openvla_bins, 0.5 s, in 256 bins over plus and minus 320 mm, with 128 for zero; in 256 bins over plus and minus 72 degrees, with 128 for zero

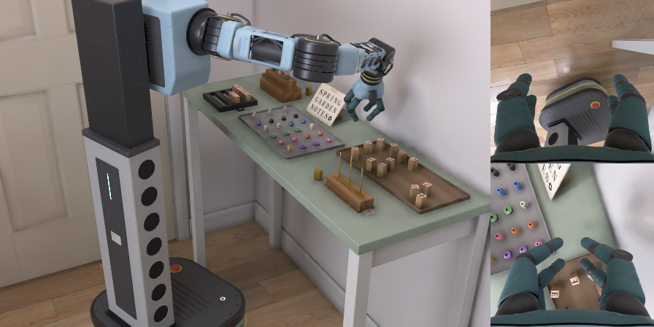R 333 -146 1770, -5 62 78, 99 -6 11, 24, tips 19 -21 131, 19 20 131, -19 20 131, -19 -19 131. L -436 105 2287, 1 88 47, 95 -15 26, 112, tips 19 66 131, 19 -66 131, -19 -66 131, -19 66 131. Base. Camera 1626, -1 -88 -47

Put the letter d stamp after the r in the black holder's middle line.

152 148 114 134 133 131 56 128 128 128 128 128 128 128 128 128 128 128 128 128 128 128 128 128 128 255 128 128 128 128 128 128 128 128 128 128 128 128 128 128 128
